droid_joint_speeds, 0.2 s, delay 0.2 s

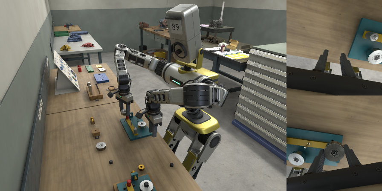R joints 117 47 -120 126 -81 72 -122, 346 -174 75, 0 0 -100, 25 -97 0, 49. L joints 116 27 -116 128 101 -65 86, 303 76 67, 0 -1 -100, -13 -99 1, 32. Torso joints 378. Base. Camera 745 778 690, -43 -78 -44, -87 49 0

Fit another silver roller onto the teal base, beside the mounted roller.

[-0.04, -0.27, 0.09, 0.25, -0.10, -0.13, 0.35, 0.65, 0.10, 0.89, -0.36, 0.18, -0.25, -0.14, -0.64, 0.71, -0.004, 0.000, 0.000, 0.00]
